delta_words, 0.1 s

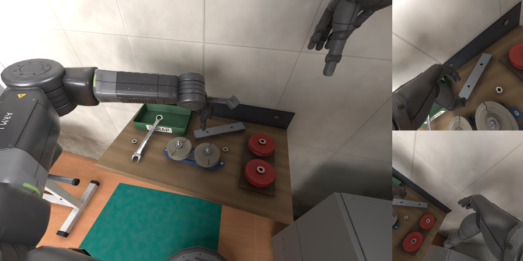R 246 151 341, 0 100 0, 24 0 97, 96, tips 15 -12 123, 21 106 124, 4 106 125, -13 107 122, -28 104 102. L 26 427 442, 0 100 1, -28 1 -96, 48, tips 15 -15 124, 23 -78 125, 6 -79 126, -10 -41 66, -21 -39 59. Base. Head 14 46. Camera 1415, -2 73 68, 100 2 0

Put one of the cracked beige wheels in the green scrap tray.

R right 0 L left 47 up 1 near 32 tipnear 1 cw 24 open 1t500500500i500500500m500500500r500500499l500500499 B500500500
